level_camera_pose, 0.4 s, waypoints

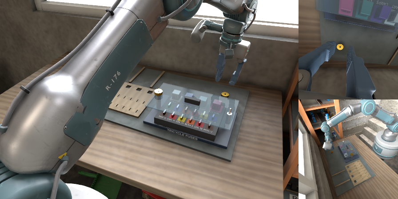R 239 456 724, -7 100 4, -83 -9 55, 35. Base. Camera 559, -2 60 80, 100 4 0
R560614431493600504417491555035 B500500500

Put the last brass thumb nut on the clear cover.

R565624432492600499401492490035
